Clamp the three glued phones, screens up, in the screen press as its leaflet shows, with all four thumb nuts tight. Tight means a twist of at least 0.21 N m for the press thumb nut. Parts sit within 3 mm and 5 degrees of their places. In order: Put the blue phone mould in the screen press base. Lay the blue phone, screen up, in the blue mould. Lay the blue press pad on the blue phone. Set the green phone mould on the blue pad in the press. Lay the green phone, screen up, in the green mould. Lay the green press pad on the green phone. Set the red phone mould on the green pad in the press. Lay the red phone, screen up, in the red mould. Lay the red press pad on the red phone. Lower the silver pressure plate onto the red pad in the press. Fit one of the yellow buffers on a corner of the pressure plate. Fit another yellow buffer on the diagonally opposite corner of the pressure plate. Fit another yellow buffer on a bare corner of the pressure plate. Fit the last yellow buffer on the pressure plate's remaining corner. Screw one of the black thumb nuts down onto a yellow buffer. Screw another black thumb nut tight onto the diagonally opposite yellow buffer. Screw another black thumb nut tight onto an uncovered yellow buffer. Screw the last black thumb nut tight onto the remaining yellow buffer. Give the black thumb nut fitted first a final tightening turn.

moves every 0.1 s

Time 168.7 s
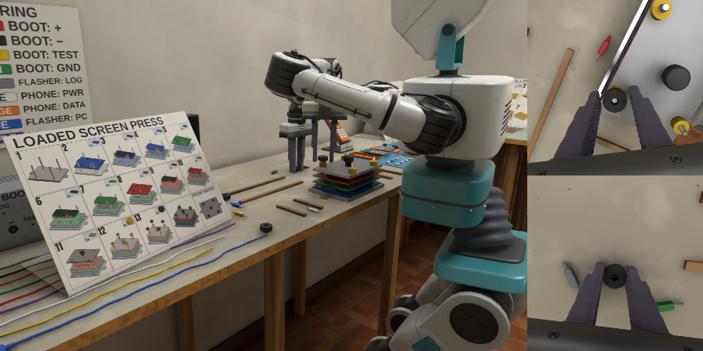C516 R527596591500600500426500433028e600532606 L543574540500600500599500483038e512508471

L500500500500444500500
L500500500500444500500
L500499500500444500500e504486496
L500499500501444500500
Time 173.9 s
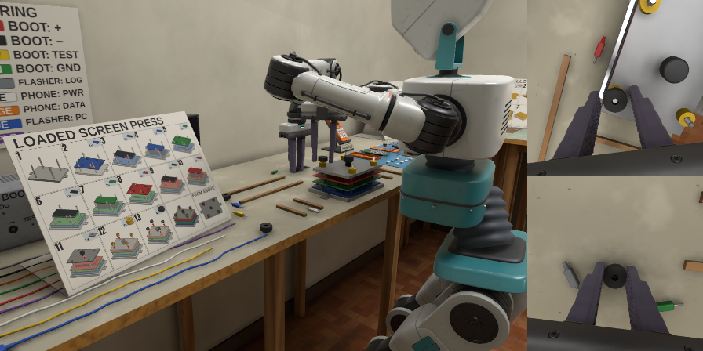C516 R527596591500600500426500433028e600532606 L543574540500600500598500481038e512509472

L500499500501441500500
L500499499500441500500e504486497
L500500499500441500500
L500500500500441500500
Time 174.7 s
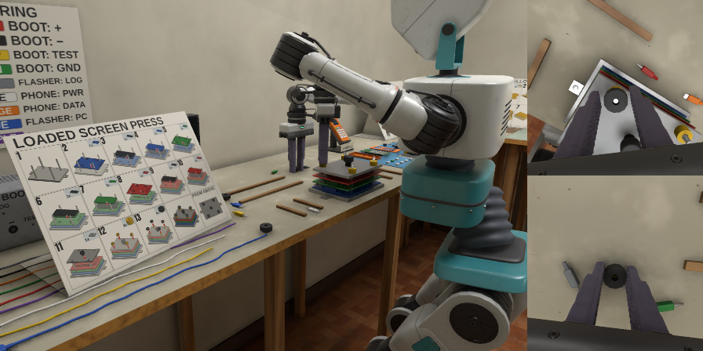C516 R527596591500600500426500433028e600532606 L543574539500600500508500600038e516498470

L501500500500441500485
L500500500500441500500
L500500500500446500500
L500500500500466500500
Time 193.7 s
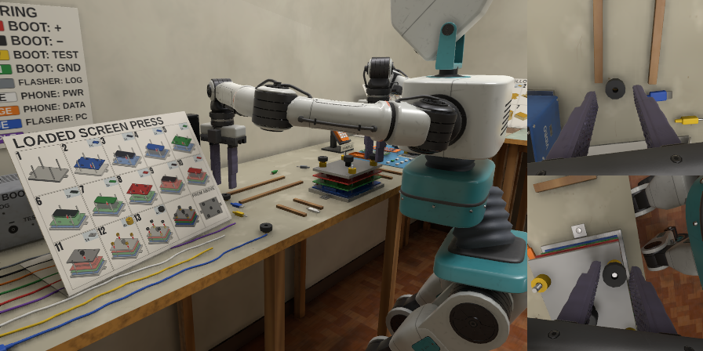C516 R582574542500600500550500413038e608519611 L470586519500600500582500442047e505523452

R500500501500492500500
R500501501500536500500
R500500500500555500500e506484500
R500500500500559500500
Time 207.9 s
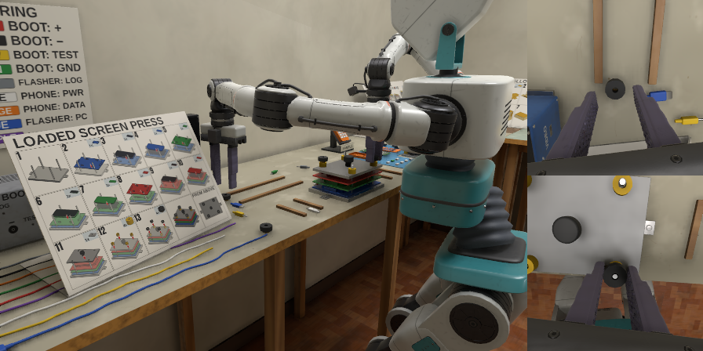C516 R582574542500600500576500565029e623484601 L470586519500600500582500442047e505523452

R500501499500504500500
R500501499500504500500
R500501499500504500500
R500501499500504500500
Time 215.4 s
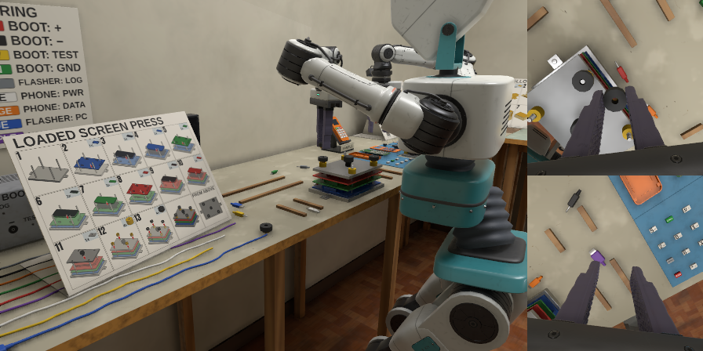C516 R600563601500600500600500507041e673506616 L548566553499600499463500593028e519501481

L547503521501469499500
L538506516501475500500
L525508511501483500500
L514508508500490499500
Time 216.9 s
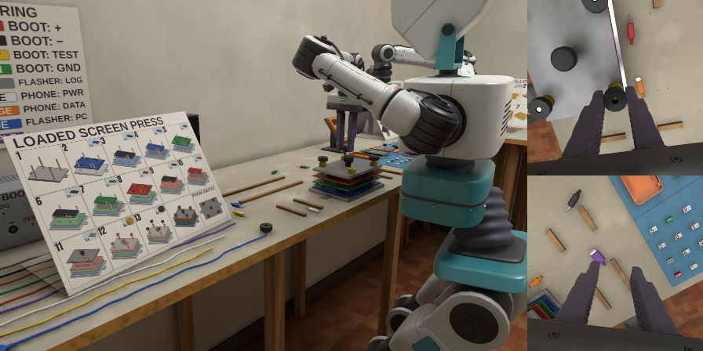C516 R600563601500600500600500507041e673506616 L563571560500600500432500574028e529499494

L500505499
L499504500
L499505500
L500505501
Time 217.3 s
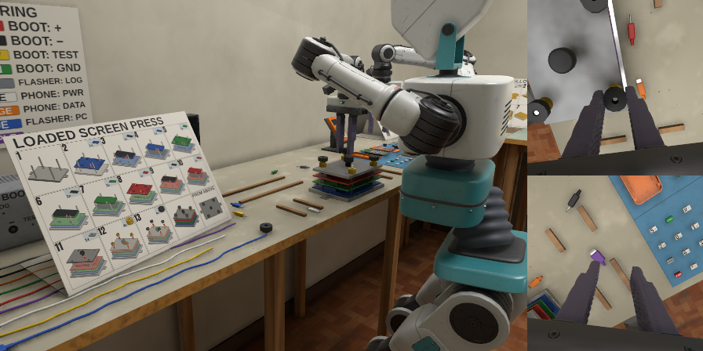C516 R600563601500600500600500507041e673506616 L563573560500600500432500574028e528500494

hold
L500500500
hold
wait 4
L500500500500504500500
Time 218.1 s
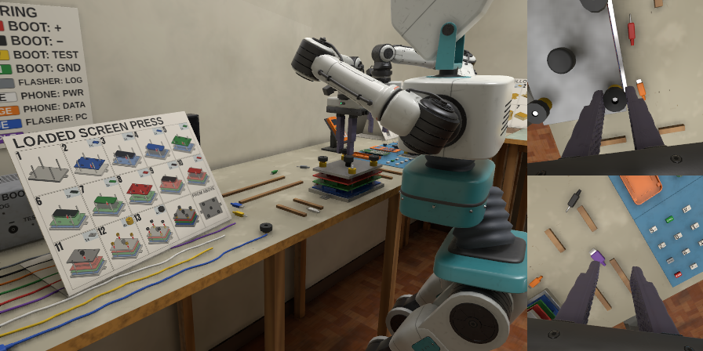C516 R600563601500600500600500507041e673506616 L563573560500600500432500574028e528500494

L500500500500525500500
L499500500500547500500
L499500500500557500500
L499500501500559500500
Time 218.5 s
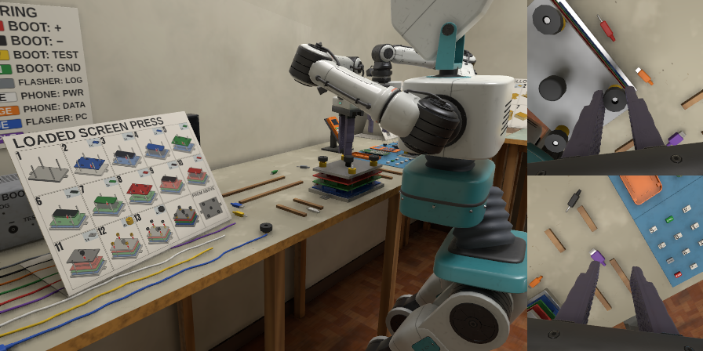C516 R600563601500600500600500507041e673506616 L563573560500600500485500599028e527504495

L499500501500559500500
L499500501500558500500
L499500501500558500500
L499500500500559500500
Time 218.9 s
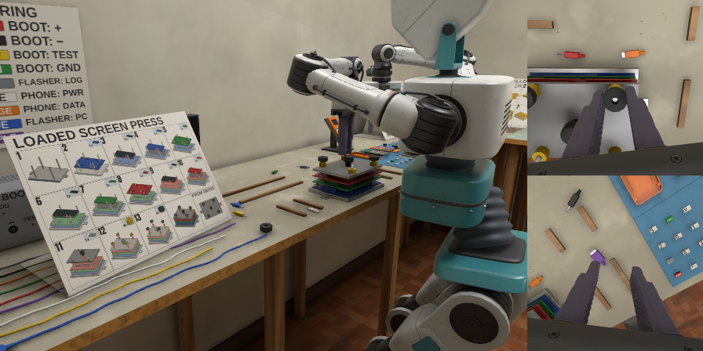C516 R600563601500600500600500507041e673506616 L563573560500600500559500581028e525509496

L499500500500559500500
L499500501500559500500
L499500501500559500500
L499500501500559500500
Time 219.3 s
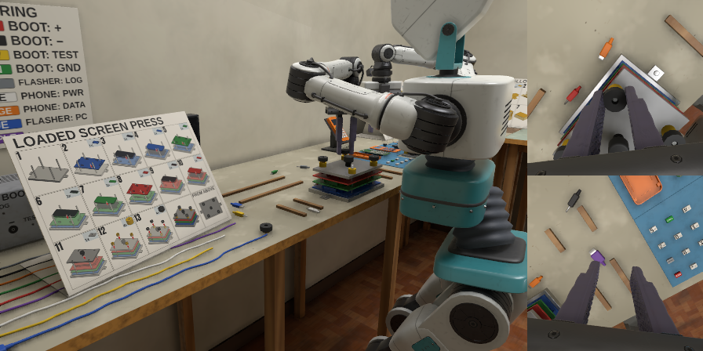C516 R600563601500600500600500507041e673506616 L563573560500600499600500493027e524513497

L499500501500559500500
L499500501500559499500
L499500501500559499500
L499500500500559500500
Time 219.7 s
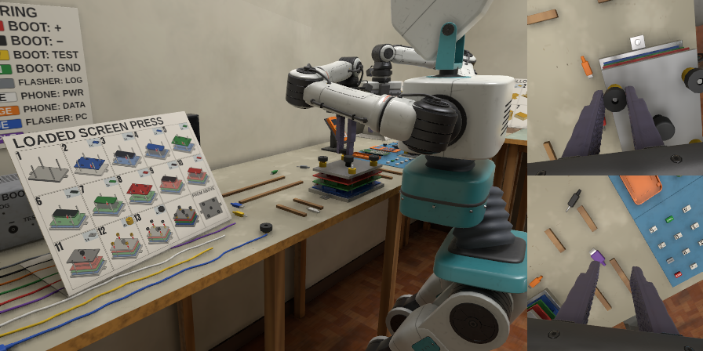C516 R600563601500600500600500507041e673506616 L563573560500600499565499424027e524517497

L499500500500558500500
L499500500500558500500
L499500500500559500500
L500500500500559500500
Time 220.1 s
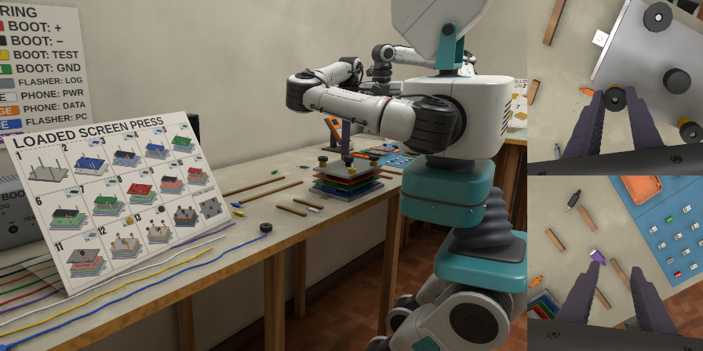C516 R600563601500600500600500507041e673506616 L563573560500600500471500404027e524520498

L500500500500559500500e501495500
L500500500500559500500e501491499
L499500500500559500500
L499500500500559500515
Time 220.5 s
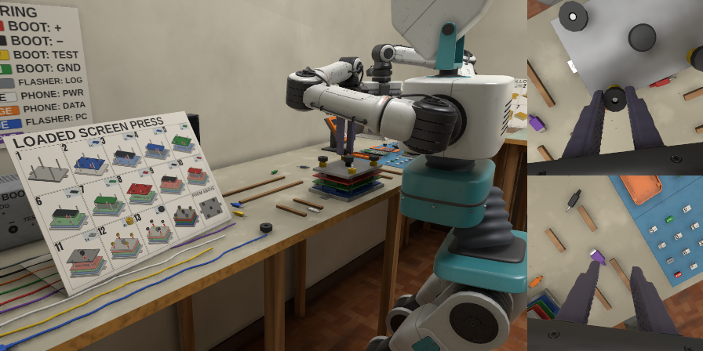C516 R600563601500600500600500507041e673506616 L563573560500600500412500453027e524519498

L499500500500559500511
L499500500500551500500
L499500500500510500500
L500500500500465500500
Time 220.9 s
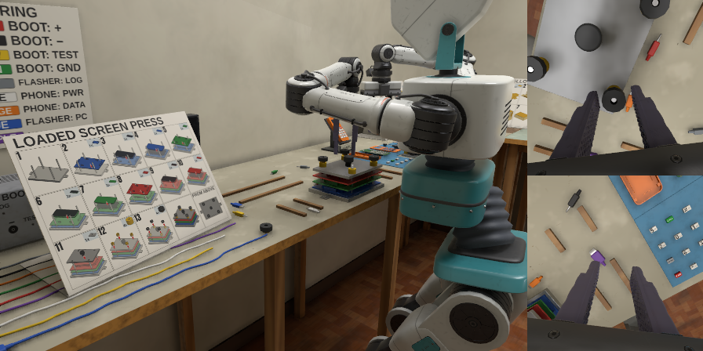C516 R600563601500600500600500507041e673506616 L563574560500600500402500520042e523520498

L500500500500445500500
L500500500500442500500
L500500500500441500500
L500500500500441500500
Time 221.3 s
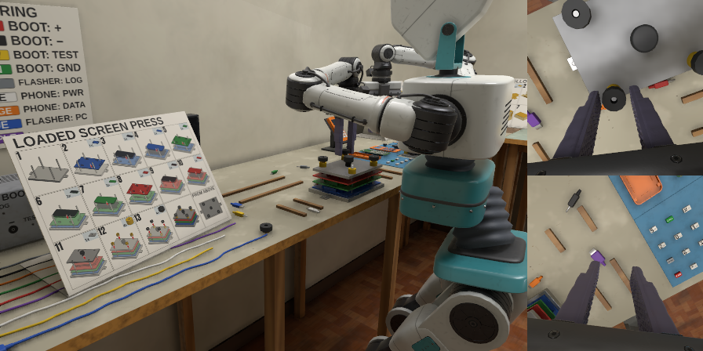C516 R600563601500600500600500507041e673506616 L563574560499600500421499439038e524518498

L500500500500441500500
L500500500500442500500
L501501500501442500500
L500501500501441500500e501490498
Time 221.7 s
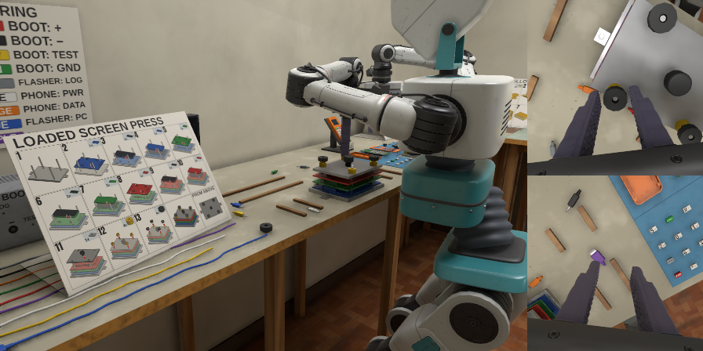C516 R600563601500600500600500507041e673506616 L563574560499600500498500400038e524515497

L500500500500441500500
L500500500500442499500
L500500500501442500500
L500500499500441500500
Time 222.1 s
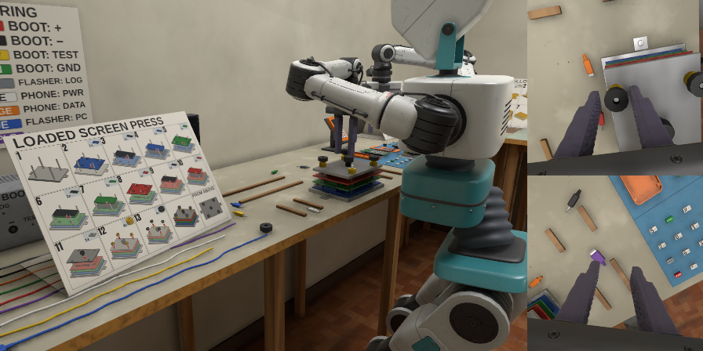C516 R600563601500600500600500507041e673506616 L563574560500600500576500436038e524511496

L500499500500441500500
L500500500500442500500
L500500500500442500500
L501500500501442500500e504486497
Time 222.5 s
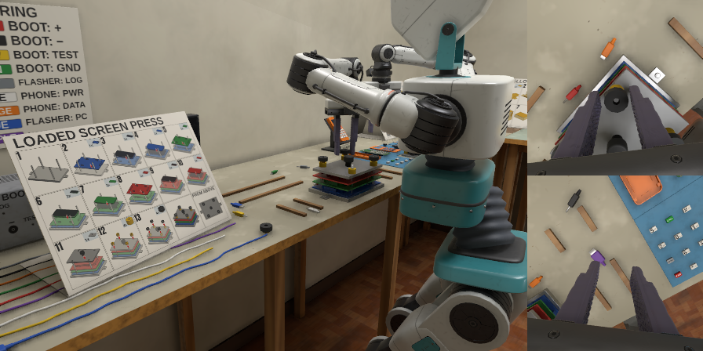C516 R600563601500600500600500507041e673506616 L563574560500600499598500519038e525507495

L500500500500441500500
L500500500500441500500
L500500500500442500500
L500500500500442500500
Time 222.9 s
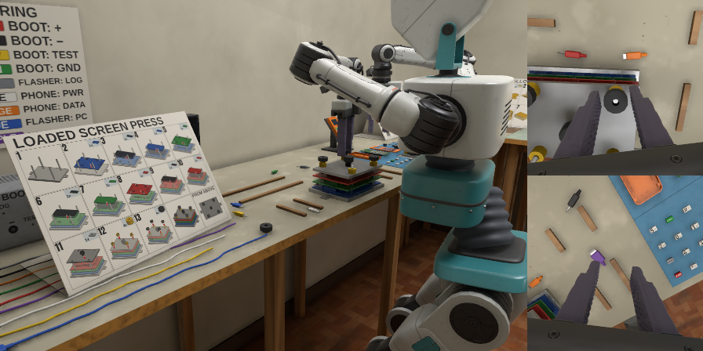C516 R600563601500600500600500507041e673506616 L563574560500600500556500583038e528501494

L500500500500442500500
L500499500500442500485
L500500500500441500500
L500500500500449500500
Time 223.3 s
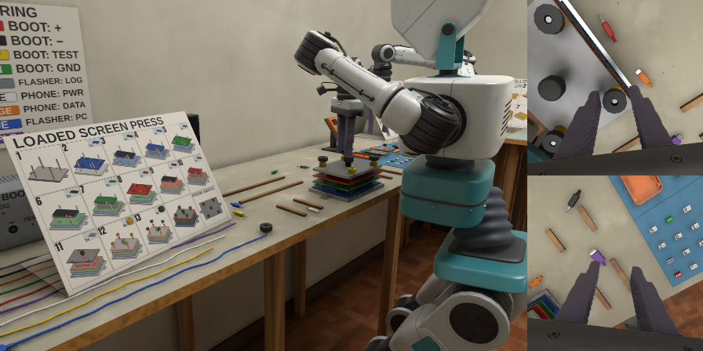C516 R600563601500600500600500507041e673506616 L563574560500600500471500596038e531495493

L500500500500491500500
L500499501500536500500
L501499501500556500500
L501500501500559500494
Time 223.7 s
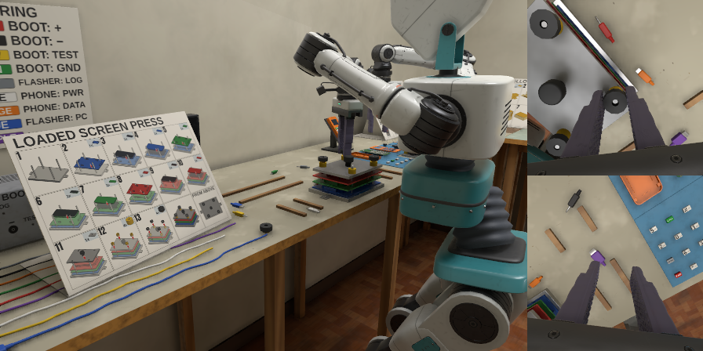C516 R600563601500600500600500507041e673506616 L563574560500600500488500599029e529498494

L501500500500559500500
L501500500500559500500
L501499499500559500500
L501499499500559499500
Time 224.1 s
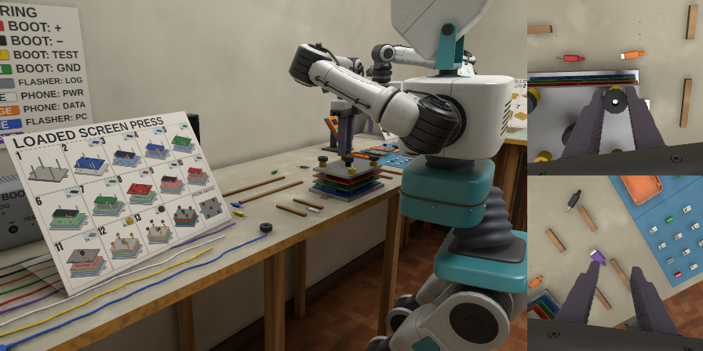C516 R600563601500600500600500507041e673506616 L563574560500600500570500571028e527504495

L500499499499559500500
L500499499499559500500e498508502
L500499499499559500500
L499499498500559500500
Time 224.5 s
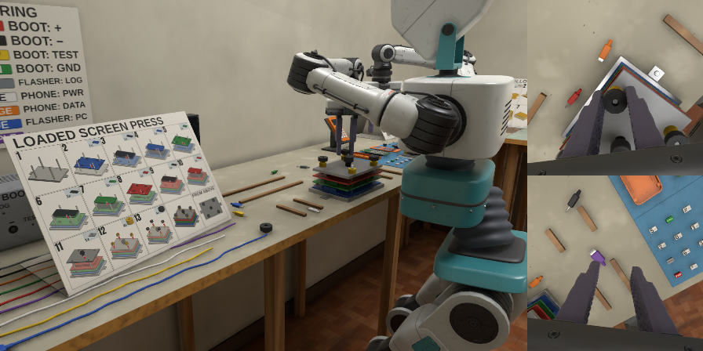C516 R600563601500600500600500507041e673506616 L563574561500600500599500489028e525508496

L499499498500559500500
L498499499499558500500
L498499499499558500500
L498500499499559501500
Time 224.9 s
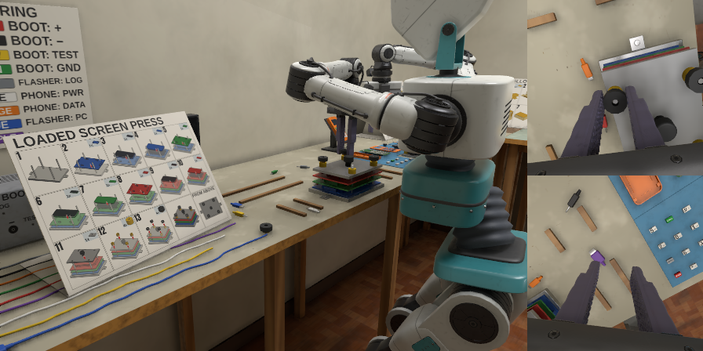C516 R600563601500600500600500507041e673506616 L564574561500600500554500416028e524513496

L498500499500559501500
L498500499500559500500
L497500500500559500500
L497500500500559501500
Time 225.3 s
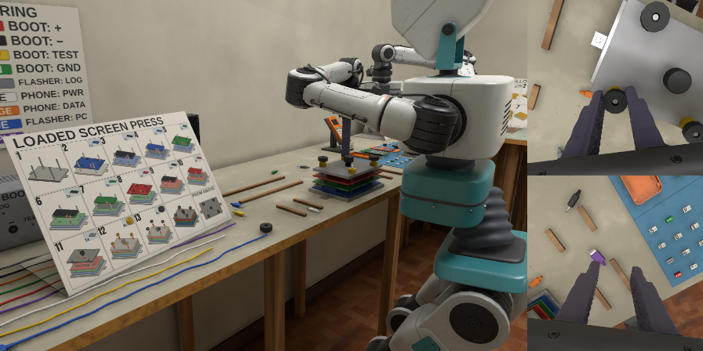C516 R600563601500600500600500507041e673506616 L564574560500600500478500402028e523517497

L498500501500558501500
L498499501500558501500
L498499501500559501500
L498499501500559500514
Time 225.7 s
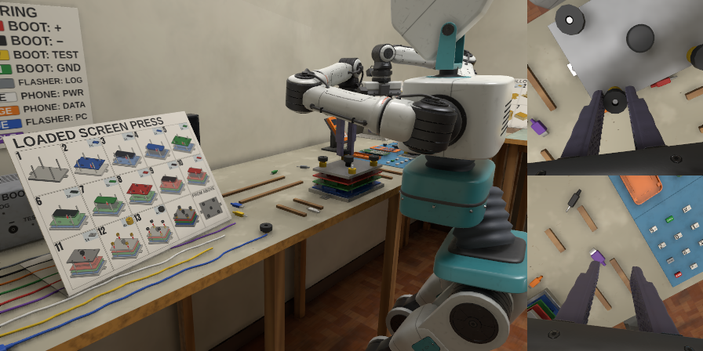C516 R600563601500600500600500507041e673506616 L564574560500600500406500466028e523520498

L499499501500559500510
L499499502501555501500
L499499502501534501500
hold
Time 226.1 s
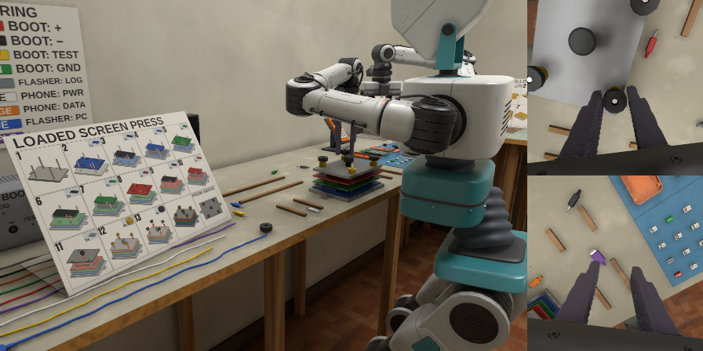C516 R600563601500600500600500507041e673506616 L563574560500600500408500539039e523522498

L500500500500501500500
L500501500500500500500
hold
L500500500
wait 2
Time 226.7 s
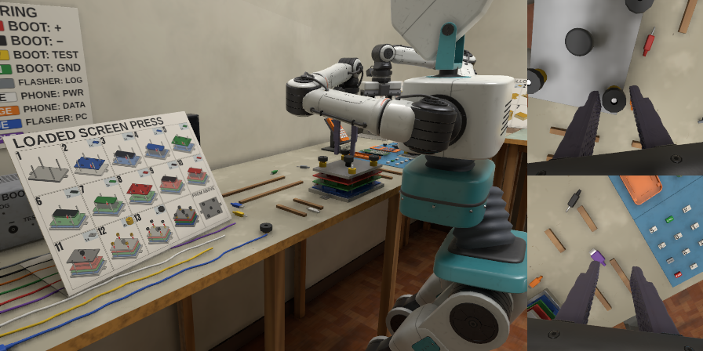C516 R600563601500600500600500507041e673506616 L563574560500600500408500540038e523522498

L500500500500477500500
L501500500500453500500
L501500499500445500500
L500500499500445500500
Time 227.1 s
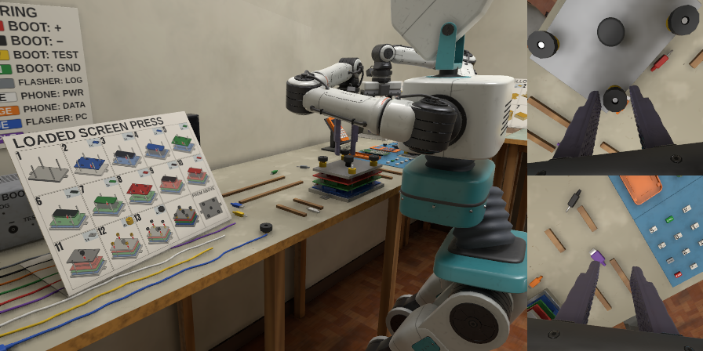C516 R600563601500600500600500507041e673506616 L563574560500600500400500496038e524520498

L499500500500444500500
L500501500500444500500e500493498
L500501500500445500500
L500500500500445500500
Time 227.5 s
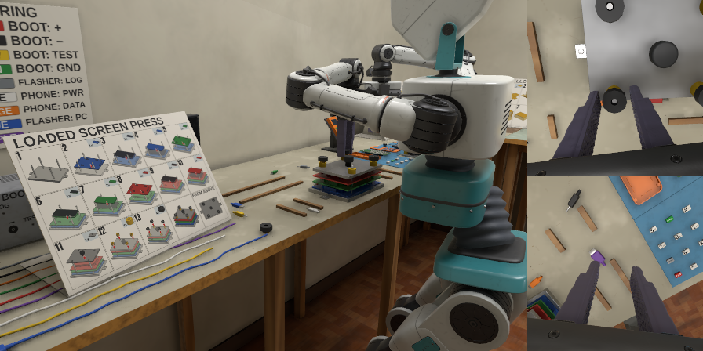C516 R600563601500600500600500507041e673506616 L563574560499600499445499416038e524517497

L500499501501444500500
L500500500501444500500
L500500500500445500500
L500500501500445499500
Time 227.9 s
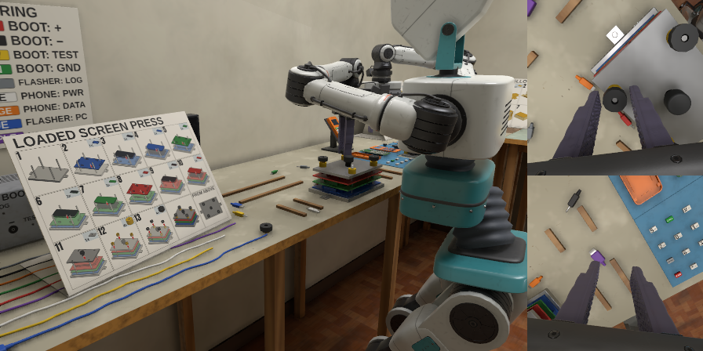C516 R600563601500600500600500507041e673506616 L563574560499600500527500404038e524515497

L500500501500445500500e502490498
L500499500500444500500
L501499500501444500500
L500500500501445500500
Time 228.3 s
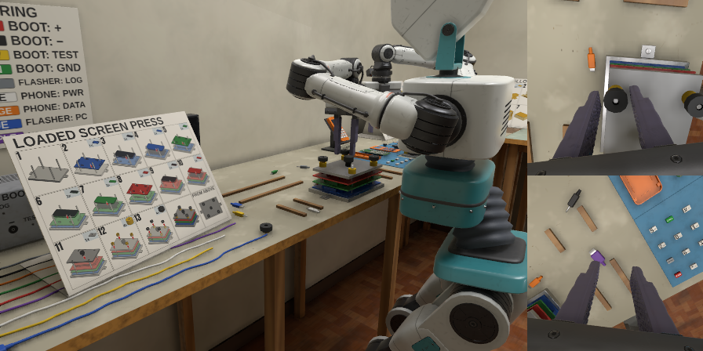C516 R600563601500600500600500507041e673506616 L563574561500600500590500456038e525510496

L500500500500445500500
L500499500500444500500
L500499500500445500500
L500500499500445500500
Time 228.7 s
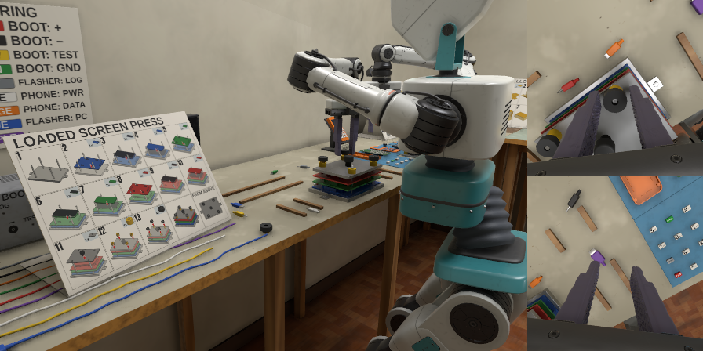C516 R600563601500600500600500507041e673506616 L563574560500600500593500538038e526506495

L500500500500444500500
L499500500500444500500e505486498
L500500500500445500500
L500500500500445500500
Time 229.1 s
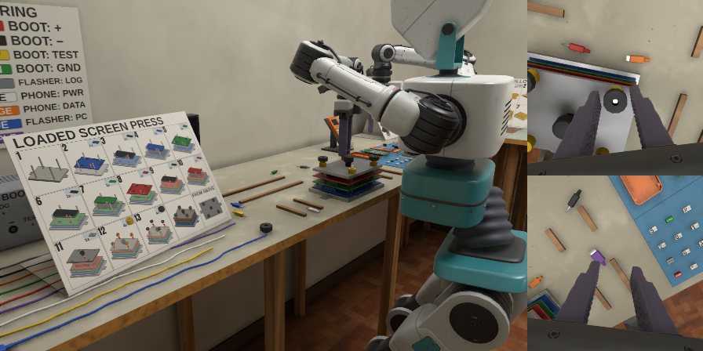C516 R600563601500600500600500507041e673505616 L563574560500600500533500595038e528501494

L500500500500445500500
L500499500500445500484
L500499500500445500500
L500500500500452500500
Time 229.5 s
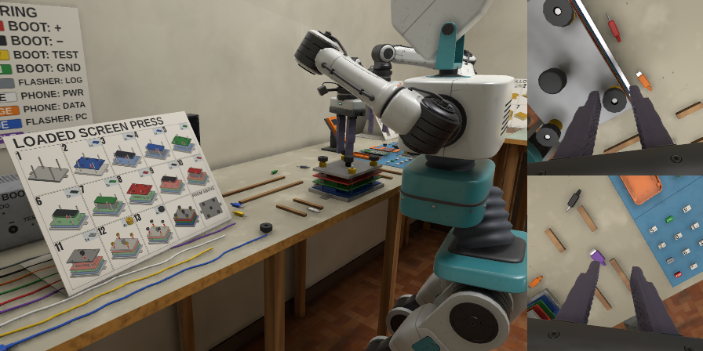C516 R600563601500600500600500507041e673506616 L563574560500600500461500592038e531495493

L500501500500493500500
L499500500500536500500
L499500500500555500500
L499500500500559500500
